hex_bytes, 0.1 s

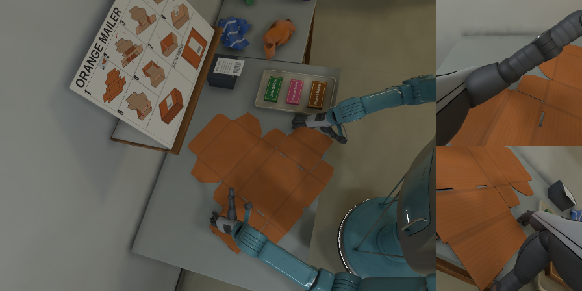R 161 1125 538, 8 100 -3, -90 8 42, 96, tips 15 -36 106, 21 130 107, 4 134 106. L -149 1092 250, 17 79 59, 97 -24 5, 96, tips 122 -1 32, 23 -121 117, 4 -127 120. Base. Camera 1906, -17 89 41, 98 18 0

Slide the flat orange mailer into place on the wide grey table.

7F07F58017FD7FD7F10008008008008008008008047EA8027988797B77708317F8000800800800800800800800800800800800800
